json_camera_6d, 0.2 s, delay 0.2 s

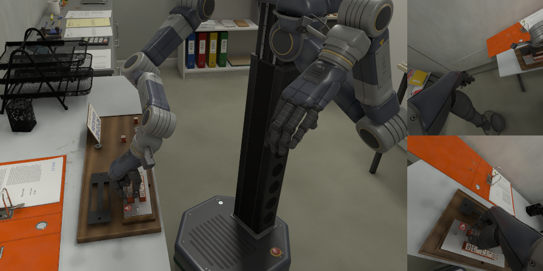R -198 159 963, 10 81 58, -99 12 0, 2, tips 16 35 125, 16 60 125, 7 44 66, -10 42 59, -22 41 53. L 168 -5 671, -3 84 54, 79 -30 53, 96, tips 15 12 123, 21 -106 124, 4 -106 125, -13 -107 122, -28 -104 102. Base. Camera 1461, 4 -84 -54
{"right": {"position": [-0.198, 0.159, 0.963], "rotation": [0.072, 0.571, -0.818, -0.993, 0.122, -0.002], "gripper": 0.002, "thumb": [0.016, 0.035, 0.125], "index": [0.016, 0.060, 0.125], "middle": [0.007, 0.044, 0.066], "ring": [-0.010, 0.042, 0.059], "little": [-0.022, 0.041, 0.053]}, "left": {"position": [0.168, -0.005, 0.671], "rotation": [-0.606, -0.446, 0.659, 0.795, -0.303, 0.526], "gripper": 0.096, "thumb": [0.015, 0.012, 0.123], "index": [0.021, -0.106, 0.124], "middle": [0.004, -0.106, 0.125], "ring": [-0.013, -0.107, 0.122], "little": [-0.028, -0.104, 0.102]}, "base": [0.000, 0.000, 0.000]}

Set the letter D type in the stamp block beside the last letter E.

{"right": {"position": [-0.199, 0.162, 0.965], "rotation": [0.071, 0.566, -0.822, -0.996, 0.085, -0.028], "gripper": 0.000, "thumb": [0.016, 0.041, 0.123], "index": [0.016, 0.055, 0.124], "middle": [0.007, 0.044, 0.066], "ring": [-0.010, 0.041, 0.059], "little": [-0.021, 0.041, 0.053]}, "left": {"position": [0.168, -0.005, 0.671], "rotation": [-0.606, -0.447, 0.658, 0.795, -0.304, 0.525], "gripper": 0.096, "thumb": [0.015, 0.012, 0.123], "index": [0.021, -0.106, 0.124], "middle": [0.004, -0.106, 0.125], "ring": [-0.013, -0.107, 0.122], "little": [-0.028, -0.104, 0.102]}, "base": [0.000, 0.000, 0.000]}
